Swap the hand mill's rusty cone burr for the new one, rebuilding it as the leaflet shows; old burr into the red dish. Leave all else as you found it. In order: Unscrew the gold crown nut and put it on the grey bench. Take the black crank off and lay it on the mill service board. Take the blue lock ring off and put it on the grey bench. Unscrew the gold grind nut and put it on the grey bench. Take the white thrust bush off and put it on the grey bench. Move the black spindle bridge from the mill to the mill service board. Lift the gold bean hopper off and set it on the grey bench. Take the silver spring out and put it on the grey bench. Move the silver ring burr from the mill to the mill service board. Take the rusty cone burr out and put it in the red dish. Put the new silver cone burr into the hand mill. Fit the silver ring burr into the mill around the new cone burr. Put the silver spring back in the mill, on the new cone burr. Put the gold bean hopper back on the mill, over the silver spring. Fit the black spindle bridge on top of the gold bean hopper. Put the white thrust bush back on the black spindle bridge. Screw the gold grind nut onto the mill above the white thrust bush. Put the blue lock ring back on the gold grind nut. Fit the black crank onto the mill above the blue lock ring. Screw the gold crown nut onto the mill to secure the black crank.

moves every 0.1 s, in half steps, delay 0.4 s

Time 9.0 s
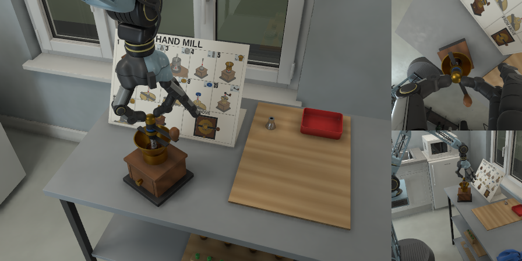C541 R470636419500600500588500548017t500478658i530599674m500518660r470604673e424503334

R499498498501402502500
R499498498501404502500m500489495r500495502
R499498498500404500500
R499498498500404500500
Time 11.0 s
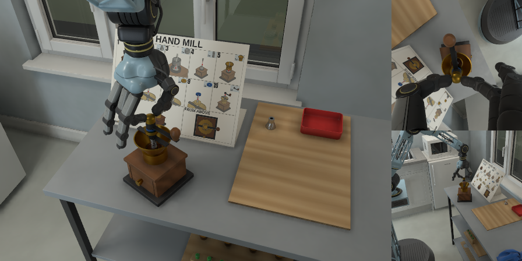C541 R469636419500600500427500432017t500478658i530595676m500518661r470595676e452504323

R498500501500532500500t500499500r500501500
R498500501500572500500t500499500m500502500
R500500500500594500500t500498500m500502500
R500500500500598500500t500497500m500503500
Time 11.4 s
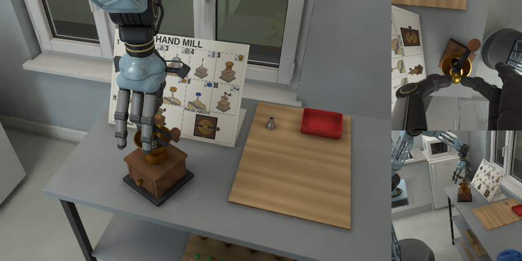C541 R470636419500600500472500404016t500478658i530595676m500518660r470594676e457505321

R500498500500598500500t500499500i500510495r500509495
R500498500500598500500i500515492r500516491
R497498500500598500500i500517491r500517490
R498500501500598500500i500515490r500515490
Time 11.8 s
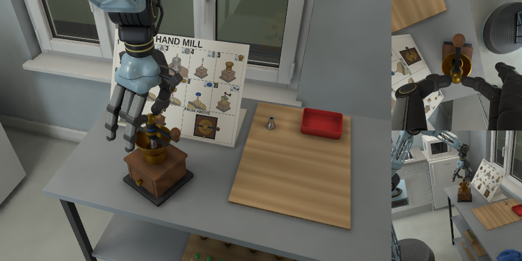C541 R470636419500600500430500428020t500477658i530595676m500520660r470596676e454505323

R500500500500596500500i500514490r500513491
R500500500500596500500i500511491r500510492
R500500500500598500500i500508494r500507494
R498500501500598500500
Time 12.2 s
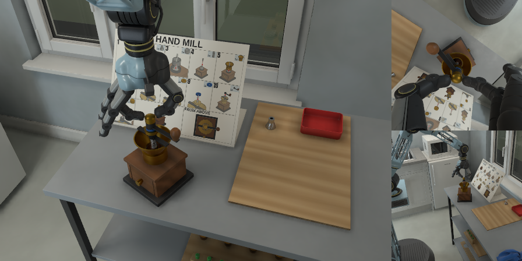C541 R469636419500600500401500489023t500476658i530610668m500522660r470611667e448503324

R500500500500596500500
R500500500500596500500
R500500500500598500500
R501500502500598500500r500501500
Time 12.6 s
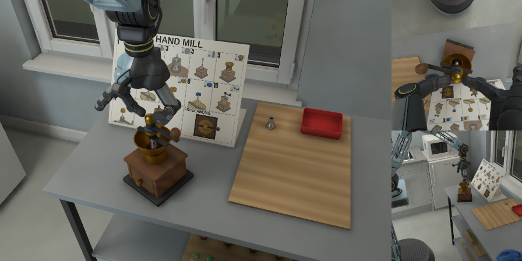C541 R469636419500600500416500554023t500476658i530624658m500522660r470623658e442503326

R501500502500598500500i500500499
R502498499500596500500
R500500500500596500500i500501499
R500500500500596500500i500503497
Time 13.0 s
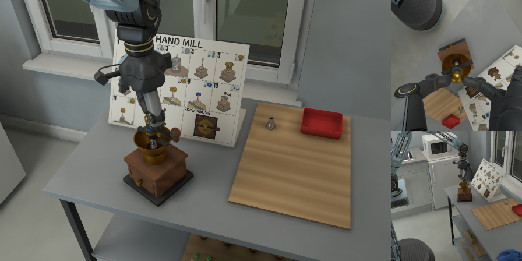C541 R469636419500600500469500595023t500476658i530624657m500522660r470624657e437503328

R500500500500598500500i500503497
R500500500500598500500i500505496
R500498500500598500500i500503497
R500500500500596500500e466504513
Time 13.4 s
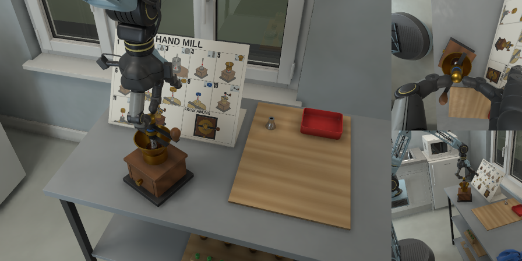C541 R469636419500600500536500593023t500476658i530621660m500522660r470625657e432503330

R500500500500596500500t500504500i500503497m500496500
R499500498500596500500t500505500m500494500
R502500499500584500500
R502500499500548500500t500500499m500498499
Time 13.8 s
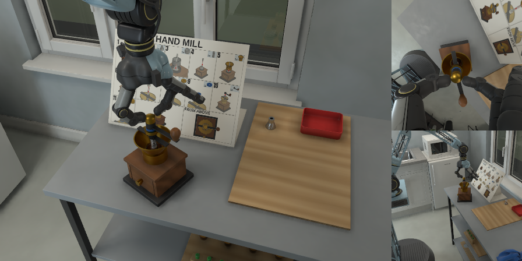C541 R470636419500600500587500549023t500476658i530621660m500522660r470625657e427503333

R500502500500516500500t500502498i500503498m500495497r500498502
Rt500504497i500499501m500492495r500494505
R500500500t500506497i500494505m500490495r500493506
R500500500500496500500i500492506r500492506
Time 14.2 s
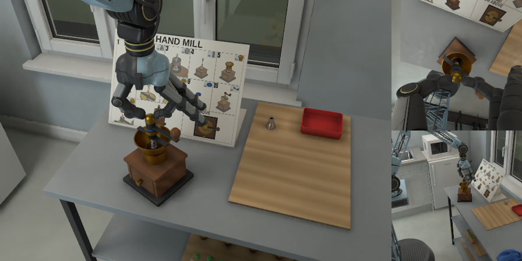C541 R470636419500600500599500490018t500478659i530621661m500519661r470625657e420504335

R500500500500468500500i500491507m500489495r500492506
R500500500500430500500i500493505r500492506
R500500500500406500500i500492505r500492505
R500500500500402500500r500492505
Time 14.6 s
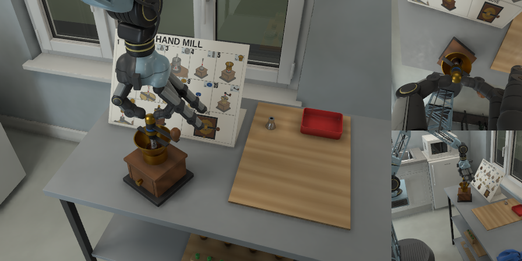C541 R470636419500600500599500488017t500478658i530619662m500519661r470619662e420504335

R500500500500404500500i500494504r500492505
R500500500500404500500i500494504r500492505
R500500500500404500500r500492504
R499500498500404500500i500498501
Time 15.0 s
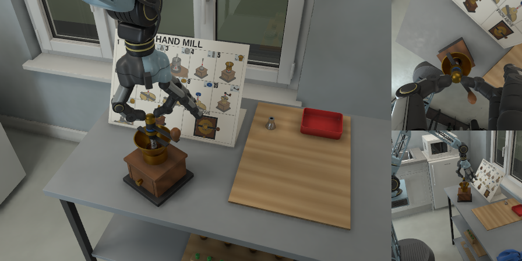C541 R470636419500600500594500535017t500478658i530608670m500518661r470609669e423504334

R499500498501404502500
R499500498501404502500r500496502
R499500498500404500500i500499500
R499500498500406500500
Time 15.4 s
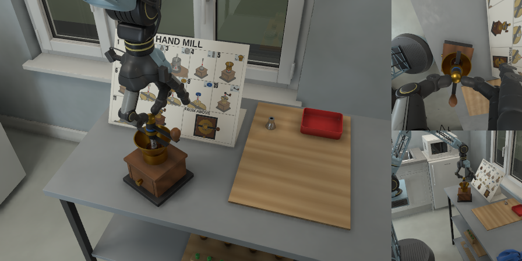C541 R470636419500600499551500586017t500478658i530602674m500518661r470600674e429503332

R499500498500406500500
R500500497500404500500i500497501
R500500497500404500500
R500500497500404500500t500506497i500496502
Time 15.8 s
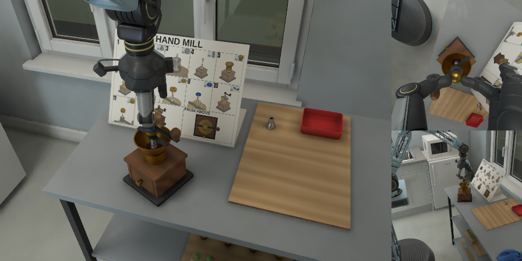C541 R469636420500600500487500599017t500478658i530601674m500519661r470595676e434503329

R500500497500404500500i500496502
R500500497500404500500
R500500497500404500500
R500500497500406500500
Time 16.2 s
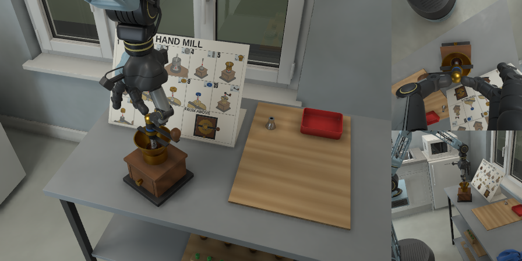C541 R469636419500600500428500570017t500478658i530598675m500519661r470595677e439503327

R500500497500404500500
R500500497500404500500
R503500497500404500500
R503500497500404500500e525504492
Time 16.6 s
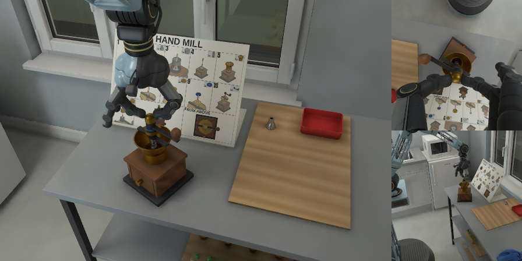C541 R469636419500600500400500509017t500478658i530595676m500519661r470595677e445503325

R503500497500402500500
R502500499500400500500
R502500499500402500500m500491495
R502500499500438500500t500502499m500496498
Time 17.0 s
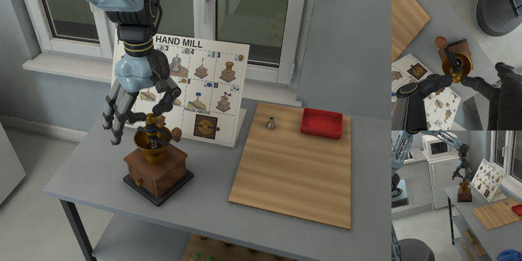C541 R469636419500600500416500445017t500478658i530595676m500519661r470595677e451504323

R502500499500484500500t500499500m500501500
R502500499500538500500
R500500500500574500500t500499500m500502500
R497500500500594500500t500498500m500502500
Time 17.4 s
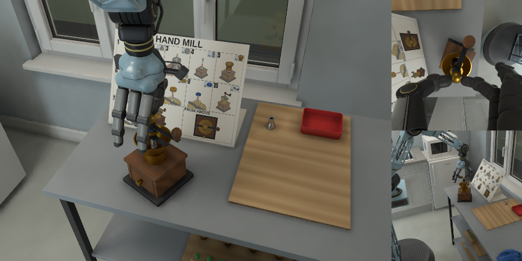C541 R469636419500600500469500405017t500478658i530595676m500518661r470595677e456505321

R498500501500598500500t500497500m500503500
R500500500500598500500t500499500i500514492r500515492
R500498500500598500500i500522487r500520488
R497500500500598500500i500523485r500521487
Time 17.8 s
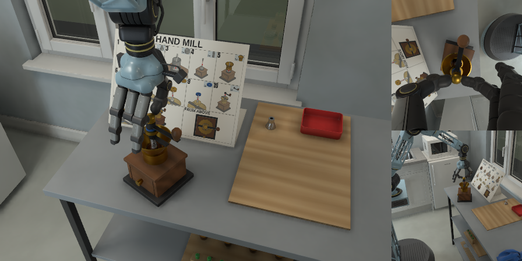C541 R470636419500600500443500418019t500477658i530595676m500519661r470595677e455505322

R498500501500598500500i500515489r500516489
R500500500500598500500i500510492m500500499r500511491
R501498502500598500500r500507494
R500498500500596500500i500504497
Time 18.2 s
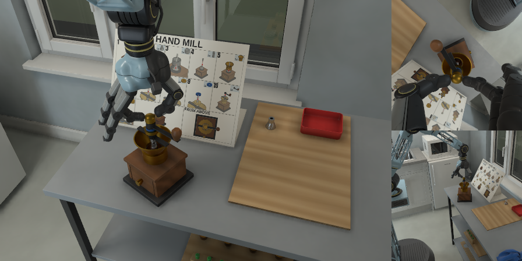C541 R469636419500600500404500473023t500476658i530611668m500522661r470609669e449503324

R500500500500596500500
R500500500500596500500
R498500501500598500500
R498500501500598500500
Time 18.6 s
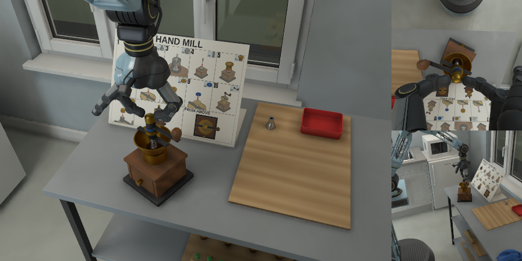C541 R469636419500600500409500541023t500476658i530623658m500522660r470623658e443503326

R500500500500598500500
R503500500501596502500
R503500500500596500500
R500500500500596500500
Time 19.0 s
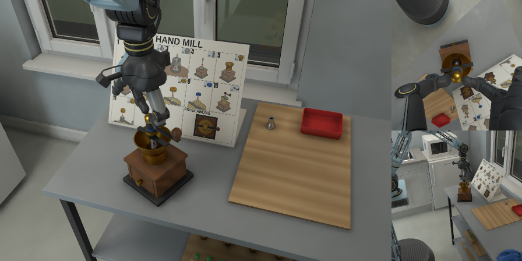C541 R469636419500600500455500589023t500476658i530625657m500522660r470624657e438502328

R498500501500598500500
R500498500500598500500
R502500499500598500500
R500500500500596500500e466502513
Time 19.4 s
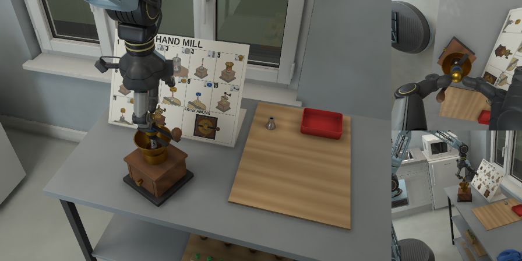C541 R470636419500600500521500598023t500476658i530625657m500522660r470624657e433503330

R500500500500596500500
R500500500500596500500t500504500m500496500
R502500499500598500500t500505500m500495500
R500500497500580500500t500505500
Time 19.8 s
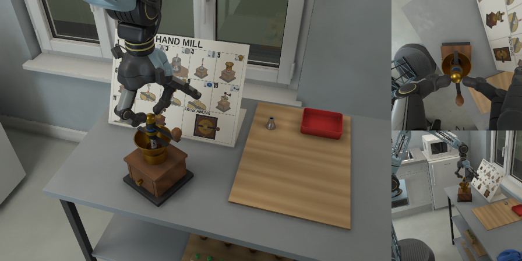C541 R470636419500600500578500562023t500476658i530625657m500522660r470624657e428503332

R500500500500544500500t500500499m500495500
Rt500502498m500497498r500499501
Rt500503497i500496503m500492496r500494505
Rt500507496i500493506m500490494r500493506
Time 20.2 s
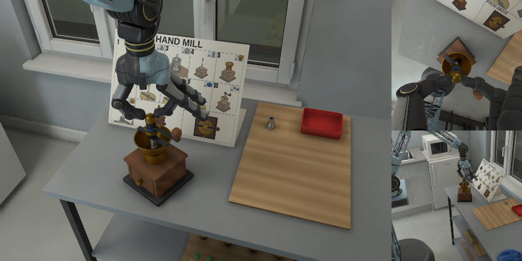C541 R470635419500600500600500499018t500478659i530625657m500519660r470624657e422504334

R500500500500494500500i500493506r500492506
R500500500500464500500i500492506r500492506
R500500500500428500500i500492506r500492506
R500500500500406500500i500492506r500492505
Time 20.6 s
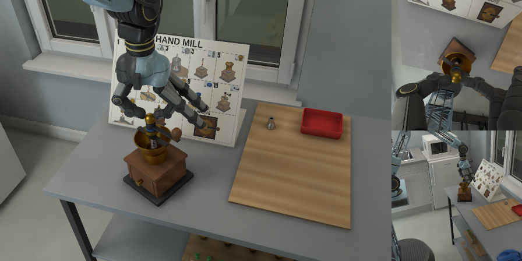C541 R470636419500600500599500488018t500478658i530622659m500519660r470621660e420504335

R500500500500402500500i500492505r500492505
R500500500500404500500i500492505r500492505
R500500500500404500500i500494504r500492505
R500498500500404500500i500493504r500492505
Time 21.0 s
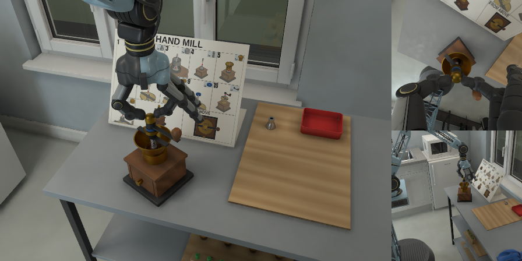C541 R470636419500600500598500520018t500478658i530613666m500519660r470612667e422504334

R499498498500404500500
R499500498500404500500i500498501
R499498498500404500500i500498501m500489494r500499500
R499498498501404502500
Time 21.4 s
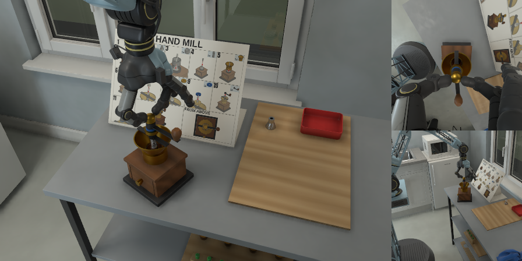C541 R470636419500600500564500577018t500478658i530605672m500519660r470602673e428503332

R499500498501406502500
R499500498500406500500t500506497r500498501
R499498498500404500500
R499498498500404500500
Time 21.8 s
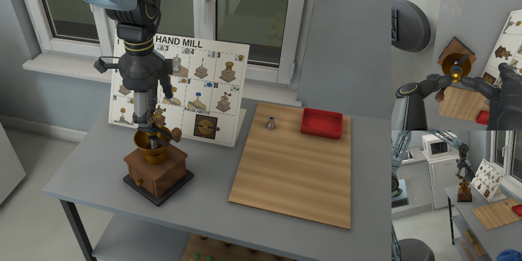C541 R469636419500600500502500600018t500478658i530600674m500519660r470598675e433503330

R500500497500404500500
R500498497500404500500
R500498497500404500500
R500500497500404500500
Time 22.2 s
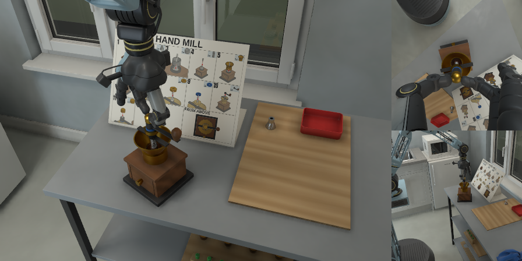C541 R469636419500600500439500579018t500478658i530599675m500519660r470596676e438502328

R500500497500404500500
R500498497500404500500
R502500496500406500500
R502500496500406500500e522504492
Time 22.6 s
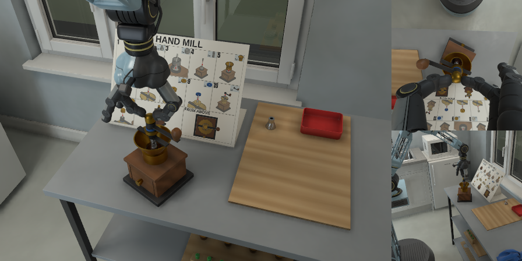C541 R469635419500600500403500524018t500478658i530599675m500519660r470596676e444503326

R503500497500402500500
R502500499500400500500
R503500497500400500500
R503500497500406500500t500505498i500499500m500491496
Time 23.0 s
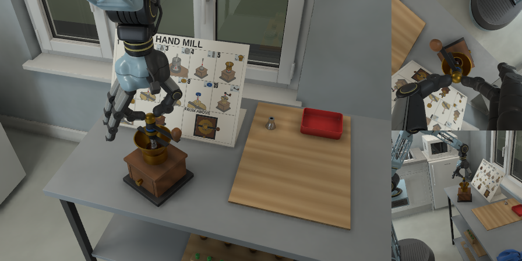C541 R469635419500600500409500459018t500478658i530599675m500519660r470596676e449503324

R502500499500442500500t500502499m500496498
R502500499500490500500t500499500i500501500m500501500
R500500500500542500500i500501500
R500500500500576500500t500499500m500502500
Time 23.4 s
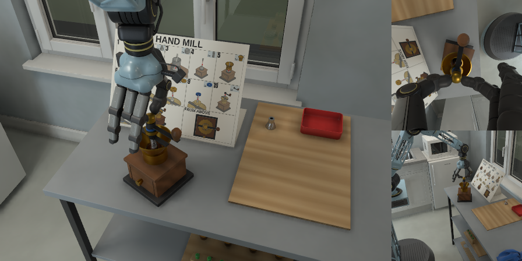C541 R469635419500600500456500410018t500478658i530599675m500519660r470596676e455505322

R498500501500594500500t500498500i500505497m500503500r500507497
R500500500500598500500i500513492r500516491
R500498500500600500500t500499500i500514491r500517490
R499498498500598500500i500514490r500513491
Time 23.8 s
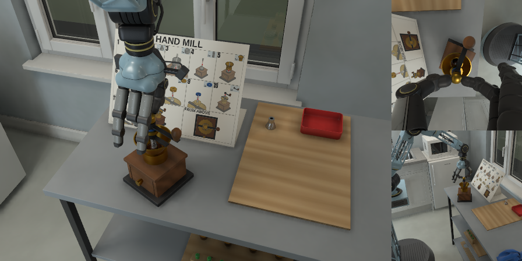C541 R469635419500600500455500410019t500477659i530600675m500519660r470596676e456505321

R498500501500598500500i500512491r500512491
R500500500500598500500i500510491r500510492
R500500500500598500500i500507494r500509493
R500500500500596500500
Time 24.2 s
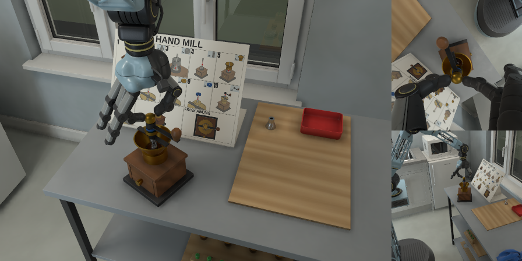C541 R470635419500600500409500459023t500476658i530612667m500522660r470611668e450504323

R498500501500596500500i500505496
R500500500500598500500r500501499
R500498500500598500500i500503497r500502498
R500498500500596500500
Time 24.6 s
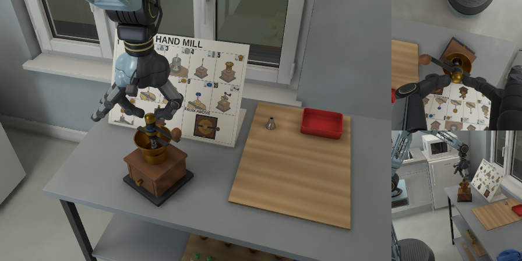C541 R469635419500600500403500526023t500476658i530621661m500522660r470623658e444503325

R500500503500596500500
R500500500500598500500
R500500500500598500500
R502500499500596500500
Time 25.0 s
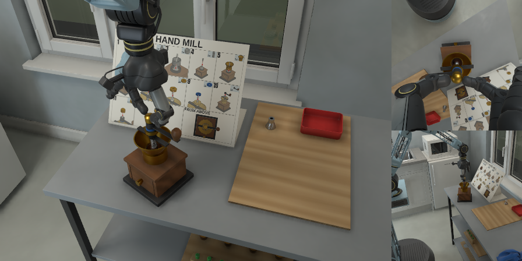C541 R469635419500600500442500581023t500476659i530624657m500522660r470623659e439502327

R501500502500596500500r500503497
R500500500501598502500
R500500500500598500500
R502500499500596500500e466502513
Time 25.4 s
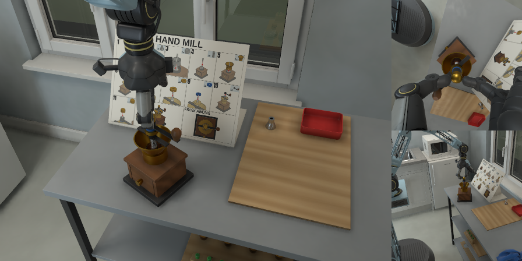C541 R469635419500600500506500600023t500476659i530625657m500522660r470623659e434502329

R500500500500596500500
R500500500500596500500t500501500m500499500r500502498
R502500499500598500500t500505500m500495500
R502500499500598500500
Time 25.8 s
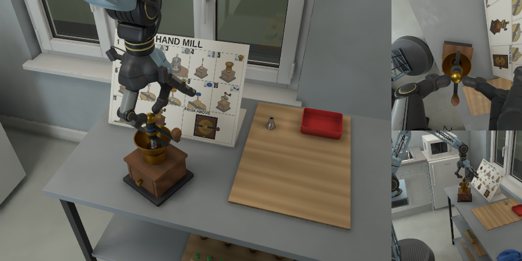C541 R470635419500600500568500574023t500476659i530625657m500522660r470622659e429503331

R499500498500576500500t500505500m500495500
R500500500500540500500t500499499m500498500
Rt500501498i500499501m500495498
Rt500504496i500493506m500492495r500499501
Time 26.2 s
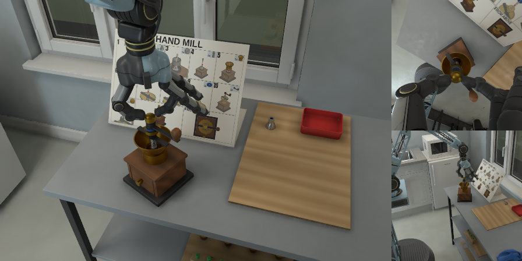C541 R470635419500600500599500514019t500477659i530625657m500520660r470622660e423503334

Rt500506496m500490494r500495504
R500500500500492500500i500492506r500492506
R500500500500460500500t500507497i500492506m500489495r500491507
R500500500500426500500i500492506r500492506
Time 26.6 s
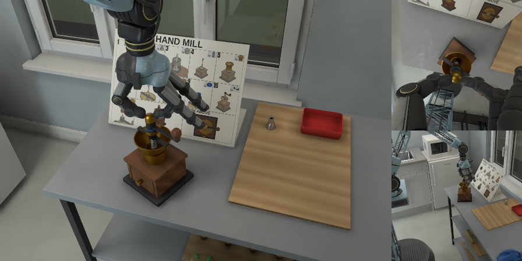C541 R470635419500600500599500488017t500477659i530624657m500518661r470621660e420504335

R500500500500406500500i500492505r500492505
R498500501500402500500i500492505r500496502
R498500501500404500500i500492505r500498501
R498500501500404500500i500492505r500495503
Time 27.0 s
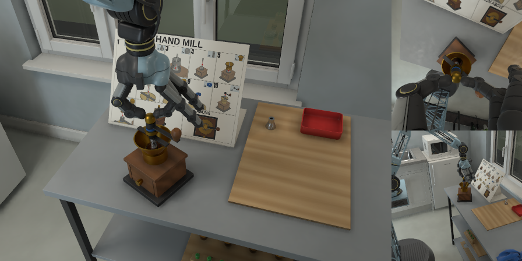C541 R470635419500600500600500505017t500478658i530614665m500518660r470613667e421504335

R499500498500404500500i500492505r500493504
R499500498500404500500
R499500498500404500500
R499500498500404500500i500499500r500497501
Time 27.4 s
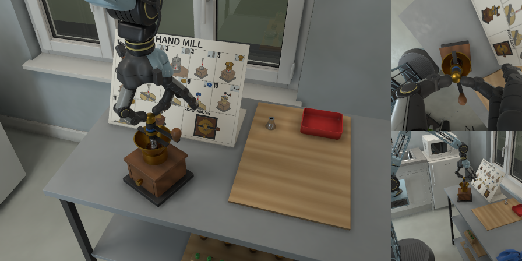C541 R470635419500600500575500566016t500478658i530605671m500518660r470607670e426503333

R499500498500404500500
R499500498500404500500r500497501
R499500498500404500500i500498501r500496501
R500500497500406500500
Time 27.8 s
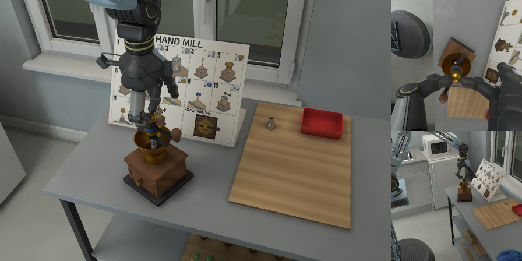C541 R470635420500600500517500599016t500478658i530598675m500518660r470600674e432503330

R500500497500406500500
R500500497500404500500
R500500497500404500500
R500500497500404500500
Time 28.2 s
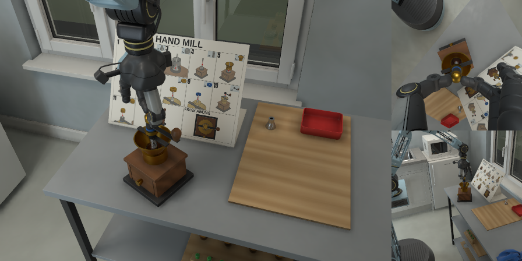C541 R469635420500600500452500588016t500478658i530597675m500518660r470596676e437502328

R500500497500404500500
R502500496500404500500
R502500496500404500500
R502500496500406500500
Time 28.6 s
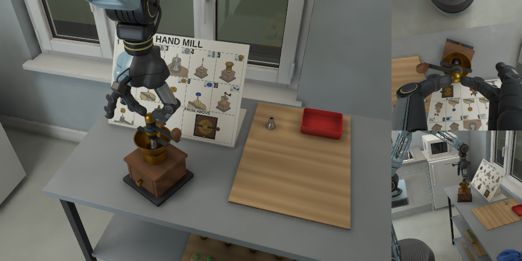C541 R469635419500600500408500539016t500479658i530596676m500518660r470594676e442503326

R503500497500406500500
R503500497499402498500e523506494
R503500497499400498500
R503500497500400500500
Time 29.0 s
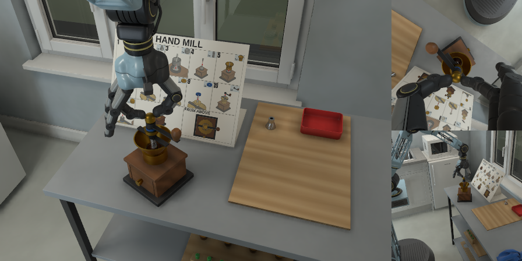C541 R469635419500600500404500473016t500478659i530596676m500518660r470594676e448503324

R503500497500408500500t500504497i500499500m500492496
R503500497500446500500t500502499i500499500m500497499
R502500499500494500500t500499500i500501500m500501500
R500502500500546500500i500501500
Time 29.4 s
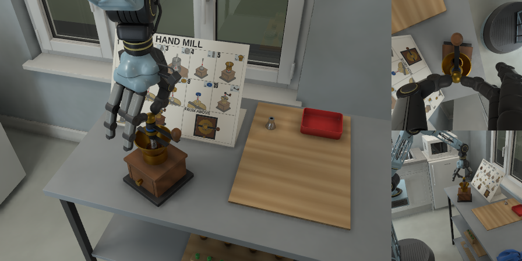C541 R469635419500600500443500418016t500478659i530596676m500518660r470594676e453504322

R500502500500580500500t500499500m500502500
R498500501500596500500t500498500m500502500
R500498500500598500500t500497500i500502499m500504500r500502499
R500498500500598500500m500503500
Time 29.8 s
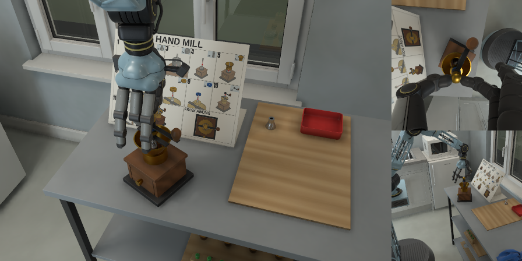C541 R470635419500600500467500406017t500478659i530596676m500518660r470594676e457505321

R498500501501598502500t500499500i500515492r500514493
R498500501500598500500i500520487r500517491
R500500500500598500500t500501500i500519487r500520488
R500500500500598500500r500514490
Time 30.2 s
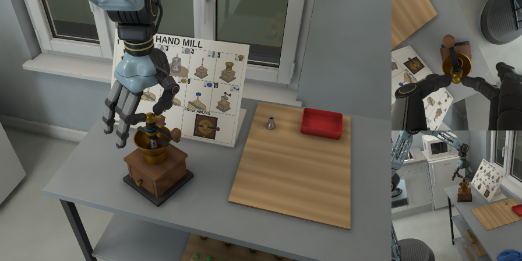C541 R469635419500600500416500445022t500476658i530597676m500521660r470595675e451504323

R500500500500598500500m500499500r500512491
R500500500500596500500r500508494
R500500500500596500500r500505496
R500500500500598500500i500506495
